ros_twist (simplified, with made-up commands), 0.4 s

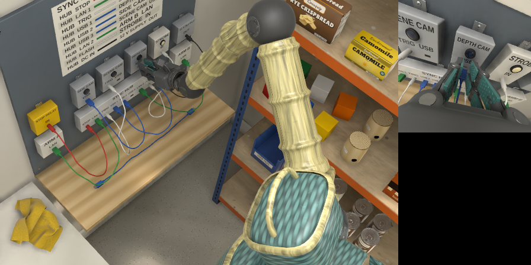R 849 -424 314, 90 -5 -42, -5 -100 2, 16. Base. Camera 41 466 1696, 30 -48 -82, -76 -65 11

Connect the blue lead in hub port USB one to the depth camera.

twist: {linear: {x: 0.025, y: -0.004, z: 0.002}, angular: {x: -0.01, y: -0.10, z: 0.01}}
gripper: {position: 0.000}
cmd_vel: {linear: {x: 0.000, y: 0.000}, angular: {z: 0.000}}
